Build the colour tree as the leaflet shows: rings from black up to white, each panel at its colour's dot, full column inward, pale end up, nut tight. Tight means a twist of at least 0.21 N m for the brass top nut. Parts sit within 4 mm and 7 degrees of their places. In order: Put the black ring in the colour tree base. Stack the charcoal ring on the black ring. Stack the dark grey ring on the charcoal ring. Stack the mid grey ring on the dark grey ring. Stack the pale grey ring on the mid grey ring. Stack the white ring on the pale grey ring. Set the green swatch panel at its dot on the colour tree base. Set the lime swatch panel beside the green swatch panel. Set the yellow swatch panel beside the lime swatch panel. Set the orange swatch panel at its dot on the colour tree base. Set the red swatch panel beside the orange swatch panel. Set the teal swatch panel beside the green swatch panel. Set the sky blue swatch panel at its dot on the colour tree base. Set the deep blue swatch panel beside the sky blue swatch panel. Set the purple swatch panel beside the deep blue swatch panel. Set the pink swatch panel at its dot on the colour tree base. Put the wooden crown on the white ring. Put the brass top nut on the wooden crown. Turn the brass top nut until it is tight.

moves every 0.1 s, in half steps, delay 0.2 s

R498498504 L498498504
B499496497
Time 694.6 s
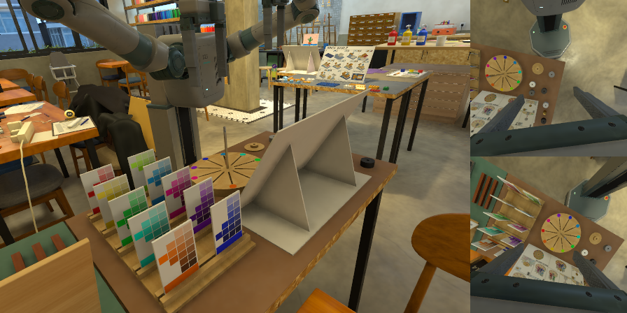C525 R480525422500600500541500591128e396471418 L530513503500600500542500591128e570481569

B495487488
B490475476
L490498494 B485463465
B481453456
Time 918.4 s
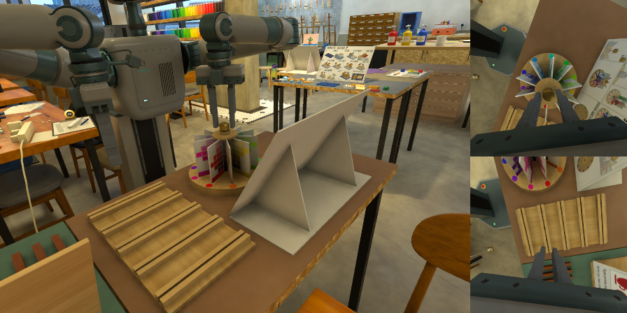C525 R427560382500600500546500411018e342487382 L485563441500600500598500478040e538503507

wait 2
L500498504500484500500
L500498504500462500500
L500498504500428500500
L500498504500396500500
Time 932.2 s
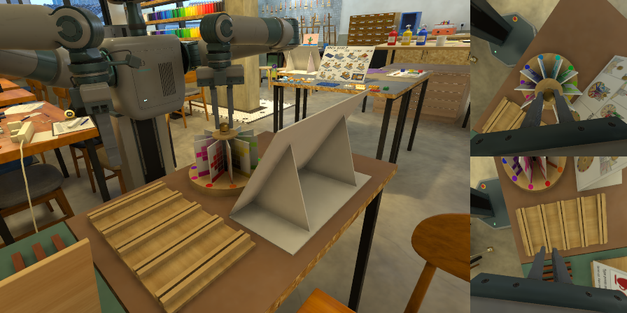C525 R427560382500600500546500411018e342487382 L485563441500600500600500495028e538503507

hold
hold
hold
hold
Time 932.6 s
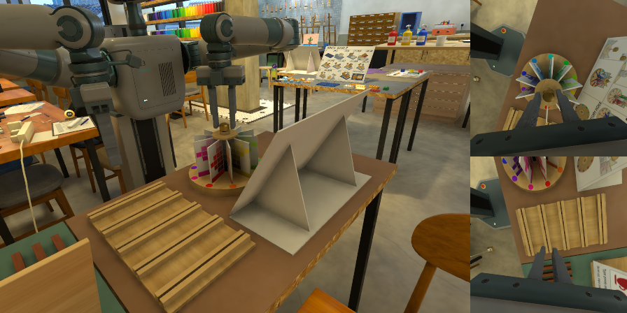C525 R427560382500600500546500411018e342487382 L485563441500600500597500475040e538504507

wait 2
L500498502500482500500
L500498502500462500500
L500498502500428500500
L500498502498398500500
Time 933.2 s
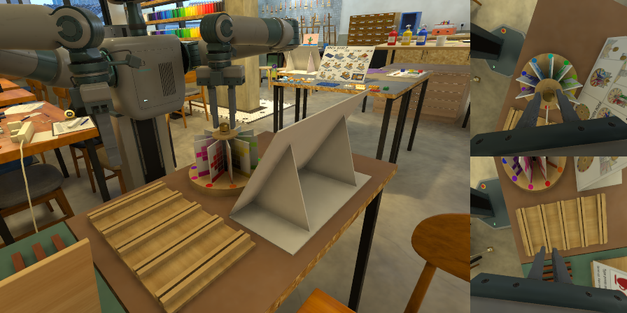C525 R427560382500600500546500411018e342487382 L485563441500600500597500477040e538504507

L500498504498374500500
L500498504500360500500e496476502
L500498504500354500500
L500498502500352500500
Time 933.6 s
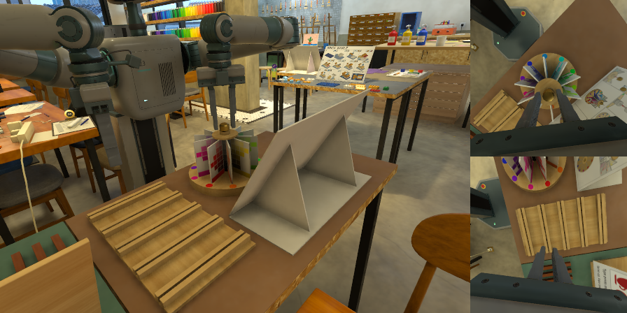C525 R427560382500600500546500411018e342487382 L485563441500600500596500527040e538502507

L500498502500352500500
L500498502500352500500e494470504
L500498504500352500500
L500498504500352500500
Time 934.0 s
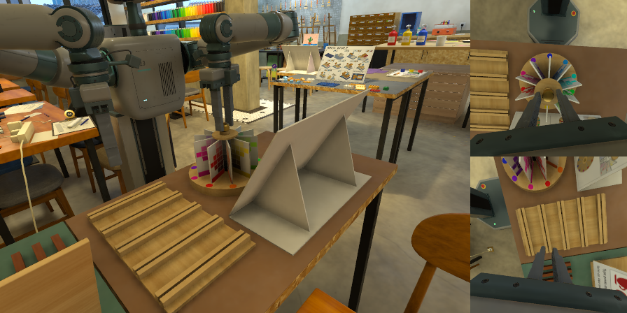C525 R427560382500600500546500411018e342487382 L485564441500600500545500589040e537497508

L500498504498352500500
L498498502498352500500
L500498502498352500500e490466504
L500498502500352500500
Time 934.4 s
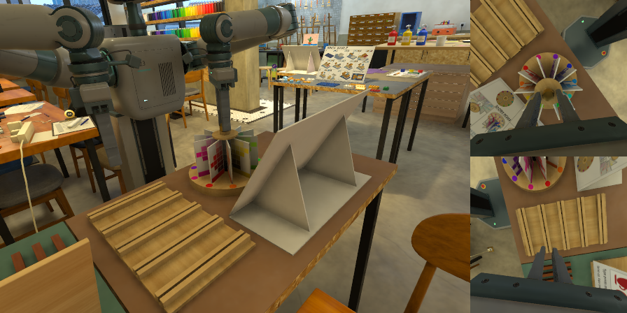C525 R427560382500600500546500411018e342487382 L485564441500600500463500593040e536492509

L500496504500352500500
L498498504500352500500
L500498502498352500500e484460502
L500498502500352500500
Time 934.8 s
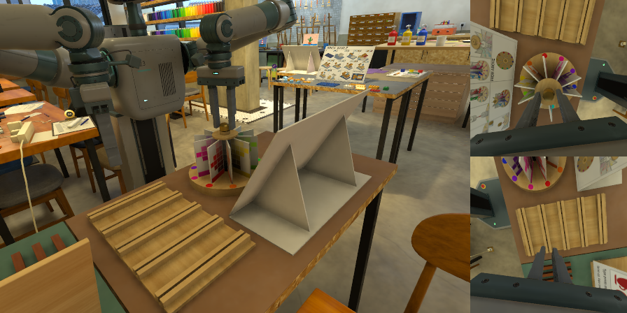C525 R427560382500600500546500411018e342488382 L485564441500600500406500535040e535486509

L500496502498352500500
L498498504500354500500
L500498504500366500500
L500498504500384500500
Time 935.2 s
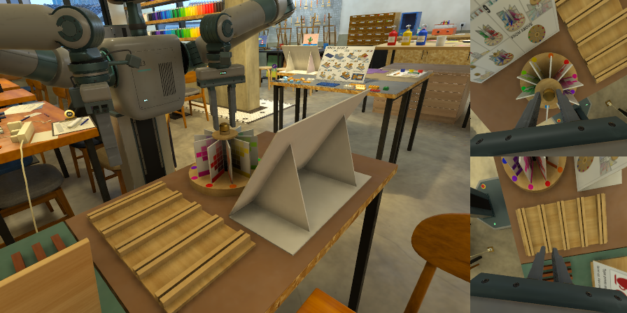C525 R427560382500600500546500411018e342487382 L485563441500600500412500453040e532479510

L500498502500414500500
L500498502500440500460e486478498
hold
L502498504500484500500
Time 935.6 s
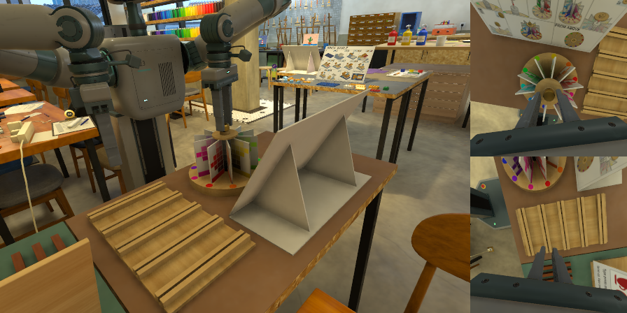C525 R427560382500600500546500411018e342487382 L485563441500600500462500408040e529474511

hold
hold
hold
hold
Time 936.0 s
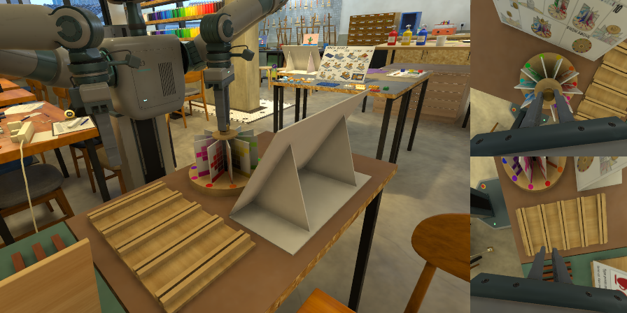C525 R427560382500600500546500411018e342487382 L485564441499600500476500403029e528472511

hold
L502498504500518498500
L502498504500540498500
L502498504500576500500
L502498504500606500500
L502498504500630500500
